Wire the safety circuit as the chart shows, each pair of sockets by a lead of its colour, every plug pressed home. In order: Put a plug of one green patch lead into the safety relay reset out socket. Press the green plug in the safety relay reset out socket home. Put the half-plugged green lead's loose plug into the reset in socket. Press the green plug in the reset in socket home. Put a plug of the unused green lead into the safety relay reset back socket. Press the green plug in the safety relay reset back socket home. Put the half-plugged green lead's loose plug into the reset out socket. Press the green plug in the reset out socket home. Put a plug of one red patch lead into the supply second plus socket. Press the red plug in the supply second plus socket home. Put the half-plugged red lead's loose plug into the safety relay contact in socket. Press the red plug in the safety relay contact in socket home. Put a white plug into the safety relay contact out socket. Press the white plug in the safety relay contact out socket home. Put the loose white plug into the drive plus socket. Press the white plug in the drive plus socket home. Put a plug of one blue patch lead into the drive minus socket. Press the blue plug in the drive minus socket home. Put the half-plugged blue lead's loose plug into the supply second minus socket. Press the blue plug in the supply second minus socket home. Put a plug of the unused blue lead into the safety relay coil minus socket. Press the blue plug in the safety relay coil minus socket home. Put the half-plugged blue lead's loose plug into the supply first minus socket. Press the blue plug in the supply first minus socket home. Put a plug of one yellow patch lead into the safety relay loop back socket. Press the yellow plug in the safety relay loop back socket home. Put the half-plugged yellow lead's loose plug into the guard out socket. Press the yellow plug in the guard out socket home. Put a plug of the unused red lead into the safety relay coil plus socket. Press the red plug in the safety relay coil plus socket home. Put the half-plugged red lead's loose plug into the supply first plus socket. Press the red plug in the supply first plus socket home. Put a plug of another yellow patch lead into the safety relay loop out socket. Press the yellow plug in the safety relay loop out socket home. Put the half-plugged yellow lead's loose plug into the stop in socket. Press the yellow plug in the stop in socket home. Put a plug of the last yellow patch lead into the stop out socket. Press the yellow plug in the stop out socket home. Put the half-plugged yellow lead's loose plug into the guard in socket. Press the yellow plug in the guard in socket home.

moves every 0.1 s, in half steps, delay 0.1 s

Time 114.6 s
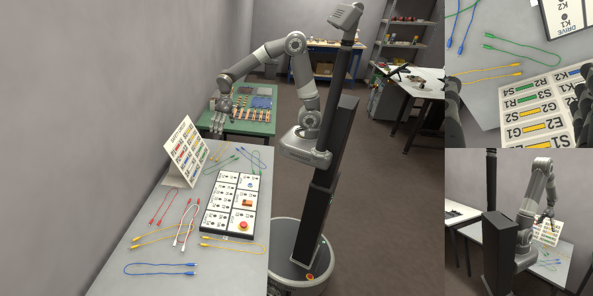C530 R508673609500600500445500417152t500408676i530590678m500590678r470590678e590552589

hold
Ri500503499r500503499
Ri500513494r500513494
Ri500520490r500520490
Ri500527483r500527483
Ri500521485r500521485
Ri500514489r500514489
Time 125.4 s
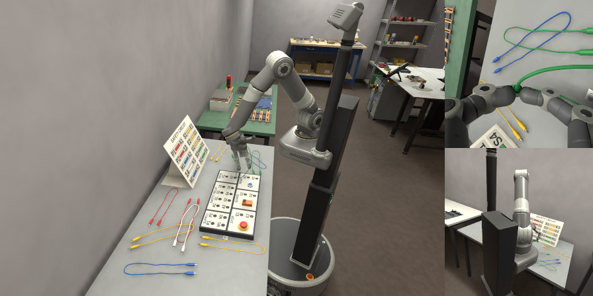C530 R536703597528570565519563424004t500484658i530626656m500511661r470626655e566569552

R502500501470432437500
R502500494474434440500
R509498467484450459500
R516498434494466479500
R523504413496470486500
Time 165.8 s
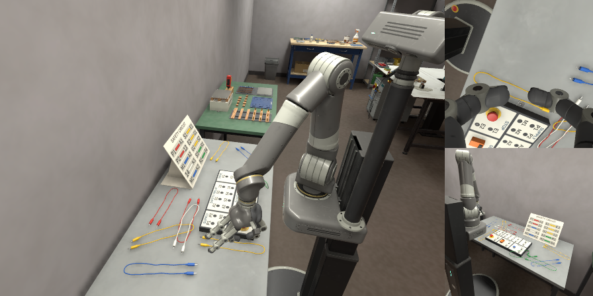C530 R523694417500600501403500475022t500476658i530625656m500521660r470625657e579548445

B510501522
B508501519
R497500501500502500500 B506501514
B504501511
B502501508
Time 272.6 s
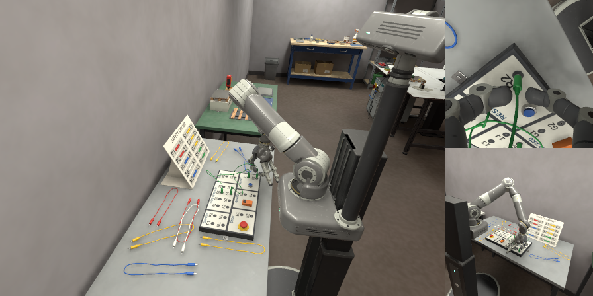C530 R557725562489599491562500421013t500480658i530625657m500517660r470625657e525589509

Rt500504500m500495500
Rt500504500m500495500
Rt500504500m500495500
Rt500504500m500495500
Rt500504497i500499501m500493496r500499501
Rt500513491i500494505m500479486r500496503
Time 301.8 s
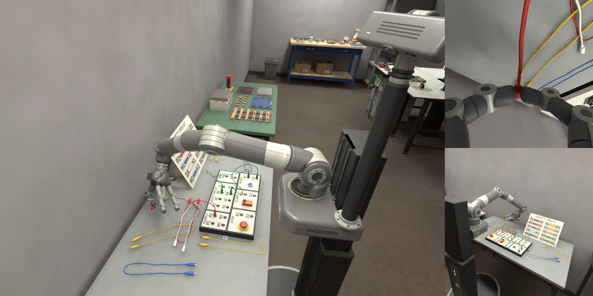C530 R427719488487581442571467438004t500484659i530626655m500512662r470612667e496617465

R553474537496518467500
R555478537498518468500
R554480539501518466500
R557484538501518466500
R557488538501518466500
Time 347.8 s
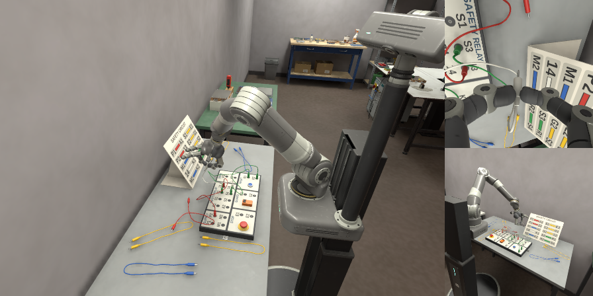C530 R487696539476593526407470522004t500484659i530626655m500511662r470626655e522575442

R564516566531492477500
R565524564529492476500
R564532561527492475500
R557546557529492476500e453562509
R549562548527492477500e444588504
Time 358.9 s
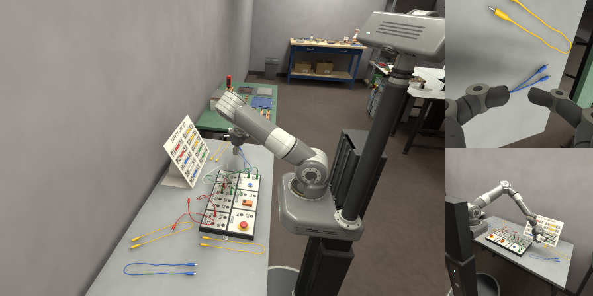C530 R526710612492584554503446584022t500476657i530623658m500522661r470619662e511597496

R511506537508528522500e506514527
R511508537508528522500
R511510535507528523500
R511510535507526523500
R509512537507526523500
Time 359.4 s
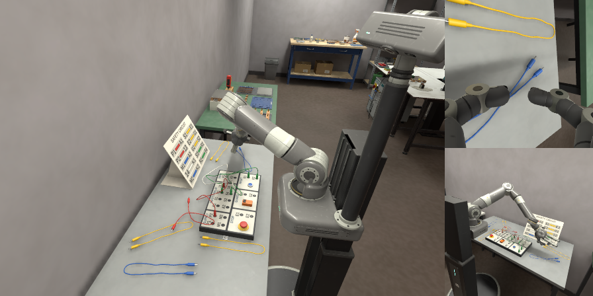C530 R529713623491578562537445575022t500476657i530623658m500522661r470619662e513600504

R509514535507524523500
R509516535506524525500e499530523
R510518533506526525500
R510520533506524525500
R509522530508524526500
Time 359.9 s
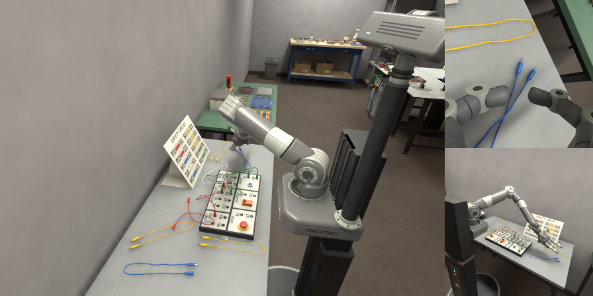C530 R531717633490572568566454559022t500476657i530623658m500522661r470619662e514607511

R509524528508524526500e509524528
R506528525506522527500e513522530
R509532522506522527500e506534525
R505534516506520525500e504532520
R503530511507518523500e508522520
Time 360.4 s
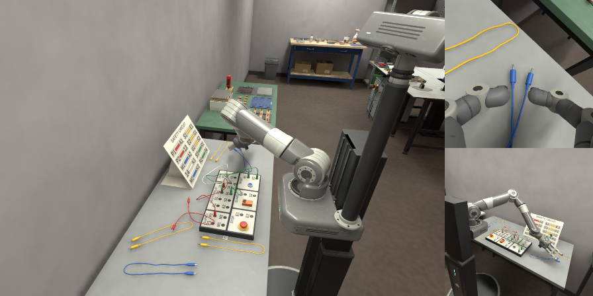C530 R534725641488565575588472539022t500476657i530623658m500522661r470619662e517614519

R503526505504514518500e504522514
R502518501504510514500
R501510498502506507500
hold
hold
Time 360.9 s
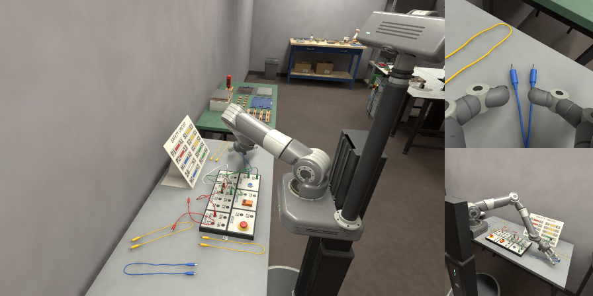C530 R534731642488561579595485527022t500476657i530623658m500522661r470619662e517620522

hold
R494516517499498502500
R491532533
R493534534500498500500
R493528527
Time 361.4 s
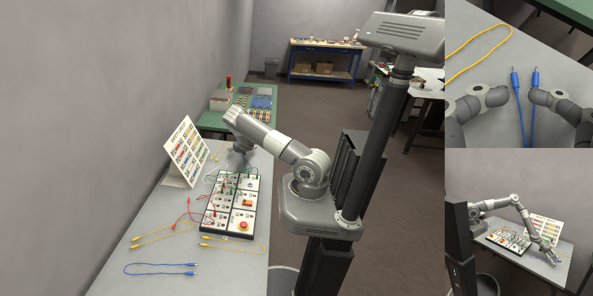C530 R533734646487561578595485527022t500476657i530623658m500522661r470619662e519623525

R493522521500498500500
R497518516
R499514508
R499508502
Rr500506495
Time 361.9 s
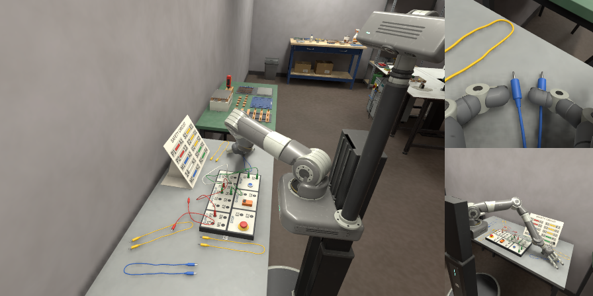C530 R532740652486561578595485529022t500476657i530623658m500522661r470620661e522629529

R500504500t500500501r500506494
Rr500506494
Rr500505495
Rt500504501i500501499m500495500r500504496
Rt500505500r500503497
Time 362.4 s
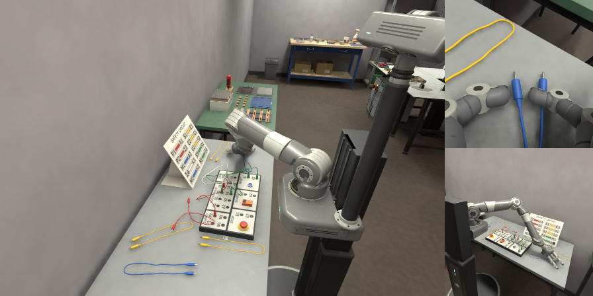C530 R532740652486561578595485529020t500477658i530623658m500521661r470622659e522629530

Rm500494499
Rt500504500i500502498m500494500r500502498
Rt500503500m500495500
Rt500504500m500495500
Rt500504500m500494500
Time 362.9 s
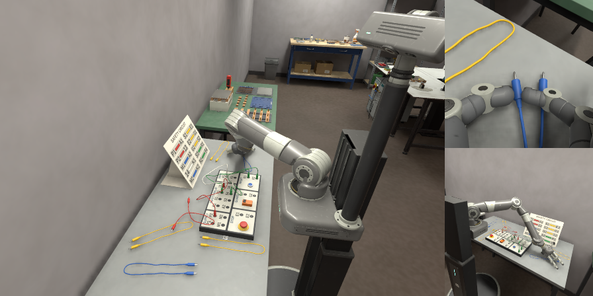C530 R532740652486561578595485529008t500482658i530622660m500513660r470622659e522629530

Rt500500499m500499499
Rt500508495i500501499m500487492r500501499
Rt500516489i500498502m500475481r500497502
R501502498t500522484i500494505m500466472r500494505
R501496498i500492506r500492507
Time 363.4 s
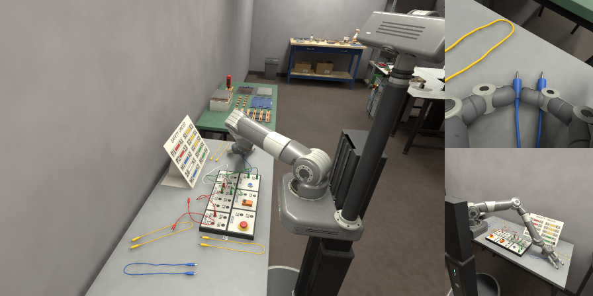C530 R532740652486561578595485528004t500483658i530620661m500511660r470620661e522630529

R498488499t500524483i500492506m500465472r500491507e499492497
R498476499t500525482i500493505r500492506e503480499
R500464500i500493505r500494504e505468497
R500456500t500522484i500493504m500468475r500495503e506462496
R500458500t500519487i500493504m500472480r500494504e508462496
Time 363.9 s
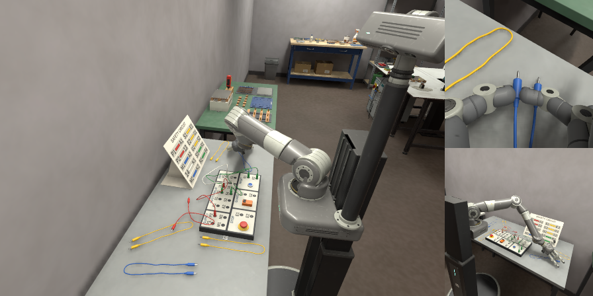C530 R532734652486561578595485528004t500484659i530608670m500511661r470609670e522625528

R500474500t500516489i500494504m500477484r500492505e505476497
Rt500512491i500493504m500482488r500494504e501492498
Ri500497501r500500499
Ri500504497r500503498
Ri500509495r500509494
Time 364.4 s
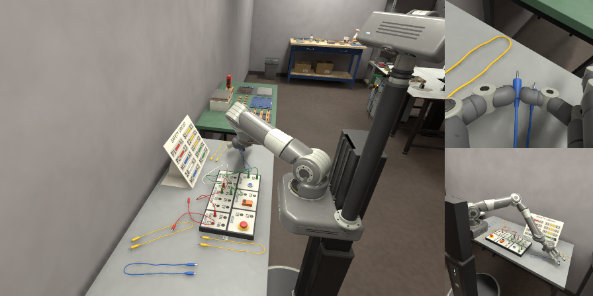C530 R532730652486561578595485529004t500483659i530596677m500511661r470602674e522620528

Rr500509494
Ri500509494r500509494
Ri500510493r500508494
Ri500509494r500508494
Rr500508494
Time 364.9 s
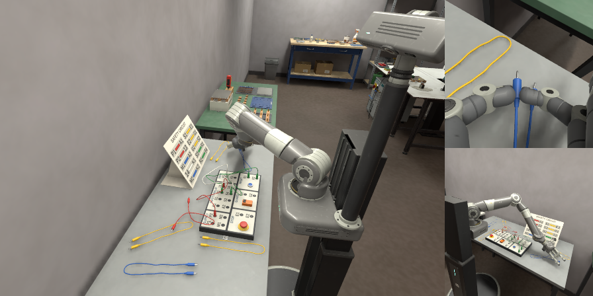C530 R532730652486561578595485529004t500483659i530606672m500511661r470608670e522620528

Ri500508494r500508494
Ri500509493r500508494
hold
hold
R499472497492498493500e529448508
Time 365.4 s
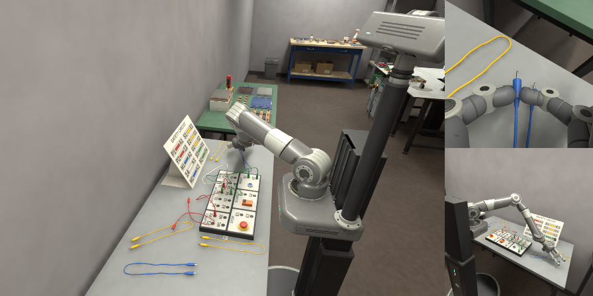C530 R532730652486561578595485529004t500483659i530617664m500511661r470613667e522620528

R498446493482496484500e559402513
R499434483477496480500e577386511
R498434476477496480500e595388513
R496432467476496477500e612394512
R496432456474494477500e611408508
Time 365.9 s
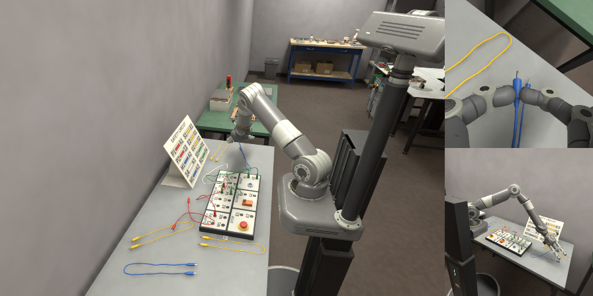C530 R531716647495574567591475534004t500483659i530618663m500511661r470613667e537598530

R492438442472492478500e595430500
R491448434470492475500e568448493
R490458429470492477500
R491464427469492479500
R492472423467494478500
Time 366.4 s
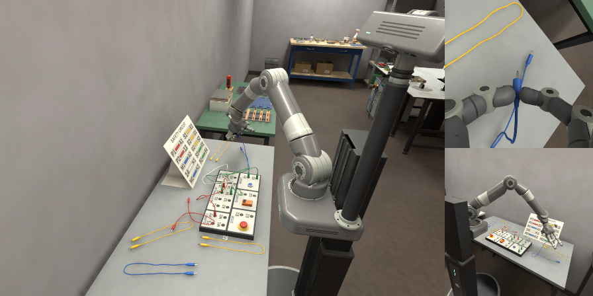C530 R530701630509588547581466548004t500483659i530618663m500511661r470613667e557580528

R491476421467494478500
R491482421469492479500
R491488421469492479500
R491492419467492478500
R491498421467492480500e487510502
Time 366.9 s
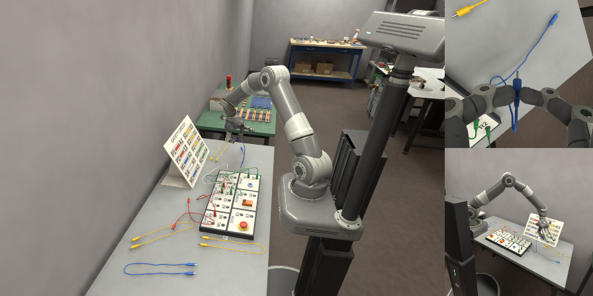C530 R529696608525594522570467563004t500483659i530618663m500511661r470613667e556576523

R491502419466492482500e485514506
R493506420466494482500e480516504
R489512420468492483500e475520506
R489520420466492482500e472526509
R493526422466494482500e470534515
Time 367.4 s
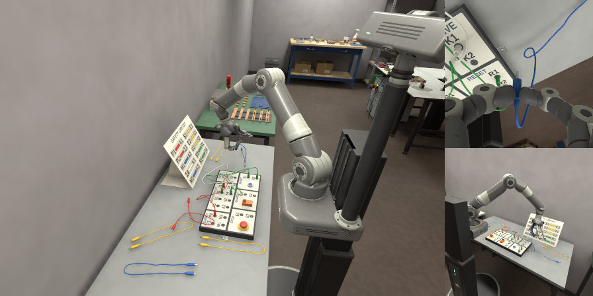C530 R526697585540592497559477577004t500483659i530618663m500511661r470613667e552578523

R493532426465494484500
R493544434465494486500
R493558445467494487500
R496570463472494489500
R499578483482496492500
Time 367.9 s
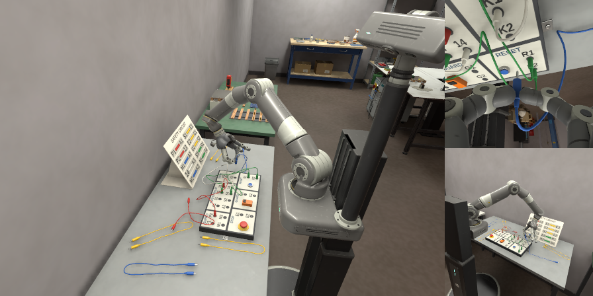C530 R525709567553580472552495585004t500483659i530618663m500511661r470613667e543591529

R500572494491500497500
R501558498496500499500
R500534500e500524513
R500512500
hold
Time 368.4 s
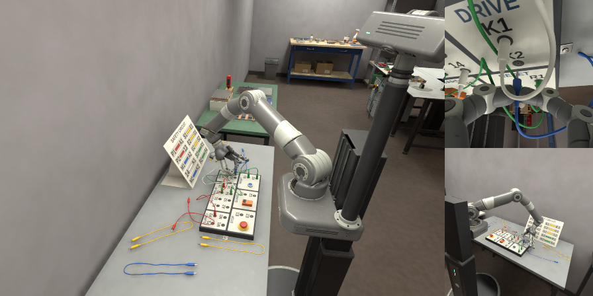C530 R525724565556576467551499586004t500483659i530618663m500511661r470613667e537606534

R500500500
hold
hold
hold
R499500502
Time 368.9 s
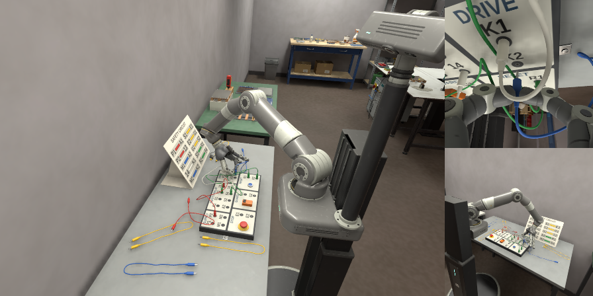C530 R525724565556576468551499586004t500483659i530618663m500511661r470613667e538606535

R499500515501500498500
R501502530503500497500
R501506530
R501508517
R501508498
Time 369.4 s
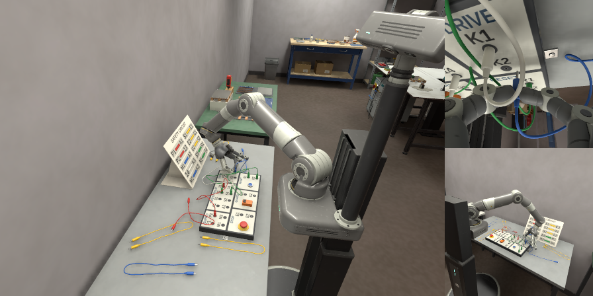C530 R525725571557576468551497586004t500483659i530618663m500511661r470613667e537609536

R498506480
R497502472500500500500
R499500472
R499500485
hold
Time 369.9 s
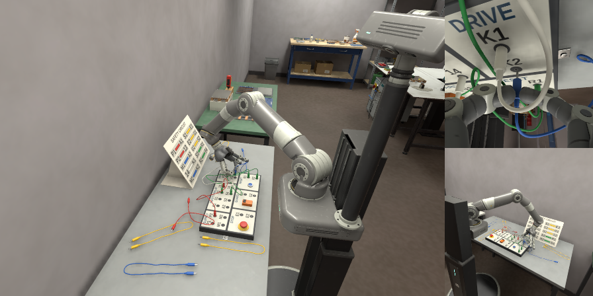C530 R525726565557576468551497586004t500483659i530618663m500511661r470613667e536608535

R500500500
hold
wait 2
R500504500499500497500
R500508500
R500510500
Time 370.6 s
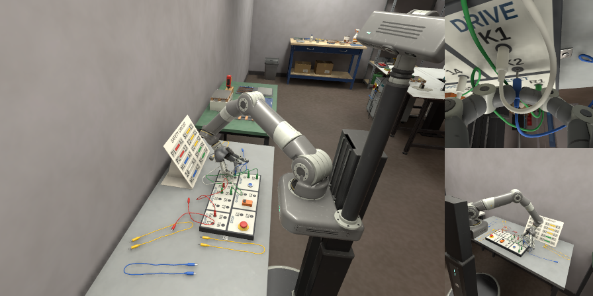C530 R525727565557575468551497586004t500483659i530618663m500511661r470613666e536608535

R502510501
R500510500
hold
hold
hold
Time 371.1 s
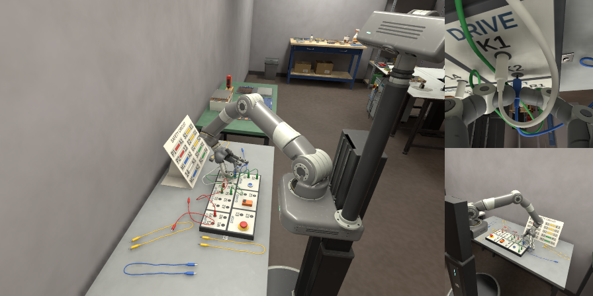C530 R525729565558575468551497586004t500483659i530618663m500511661r470613666e535610535

hold
Rt500499499i500505496m500503499r500512489
Rt500495499m500510499
Rt500494499i500505495m500512499r500511490
Rt500494500i500503497m500508500r500509492
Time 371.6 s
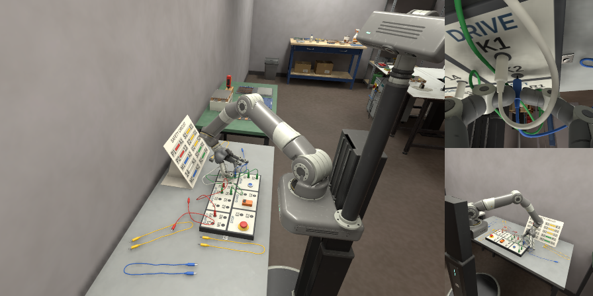C530 R525729565558575468551497586007t500483658i530621660m500513660r470618663e535610535

Rt500495500m500502500r500505496
Rt500497500m500498500r500505496
R503498499502500501500r500501499
R503496499507500511500
R503492499512500521500t500501501r500501499
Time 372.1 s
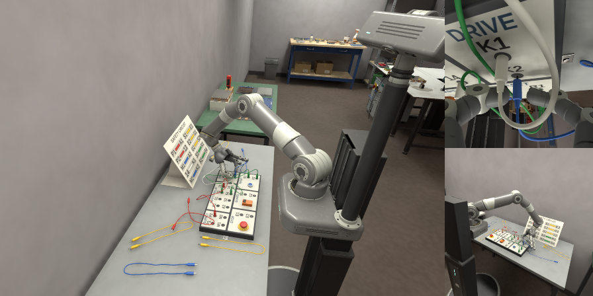C530 R525729565558575468551497586020t500476657i530624657m500519660r470624657e535610535

R505490497514500526500t500502501
R505490497514500528500e556432496
R503492497514502528500t500502500
R505492497514502528500
R503492497514500526500
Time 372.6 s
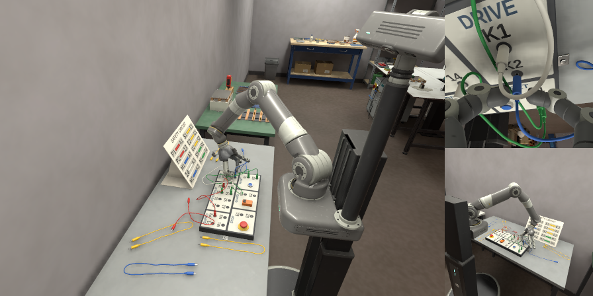C530 R525727565536591480552499585018t500478658i530624657m500519660r470623658e551590533

R503492497514500526500
R505492497514500528500
R507494498514500526500
R503496499509502516500
hold
